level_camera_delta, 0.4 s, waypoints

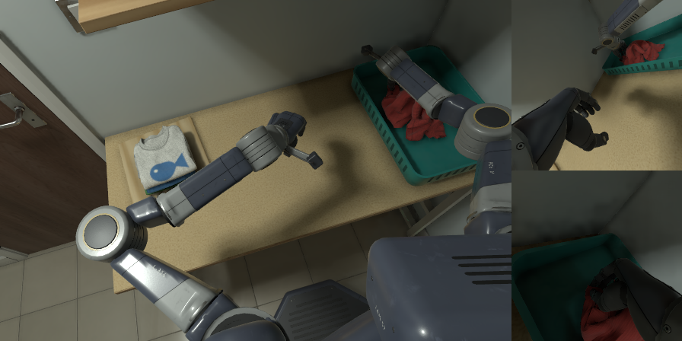R 391 841 731, 3 100 2, 73 -3 68, 0, tips 17 43 122, 22 58 126, 4 56 125, -13 51 121, -28 53 109. L 38 684 433, 7 98 16, -42 17 -89, 45, tips 15 -17 124, 21 -77 125, 4 -77 125, -12 -77 122, -27 -79 109. Base. Camera 1687, -8 88 46, 100 9 0

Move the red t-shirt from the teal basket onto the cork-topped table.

R500494499500500500500t501517492i498485494m500494497r500500500l500500500 L500500500500500500501t500500500i500500500m500500500r500500500l500500500 B500500500
